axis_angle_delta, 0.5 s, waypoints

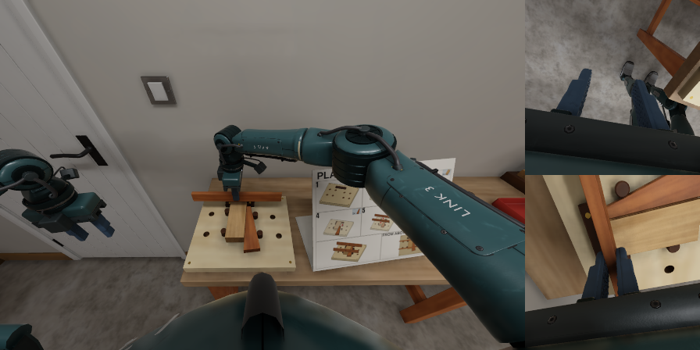R 512 88 117, 0 1 -100, -100 0 0, 11. L 350 422 152, 0 0 -100, 18 -98 0, 50. Base. Head 0 41. Camera 114 0 554, 75 0 -66, 0 -100 0

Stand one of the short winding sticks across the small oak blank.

right position: -0.1 0.0 -1.6; rotation: 0.15 -0.98 -0.16 0.2; gripper: 0.0
left position: 0.0 0.0 0.0
base: 0.0 0.0 0.0
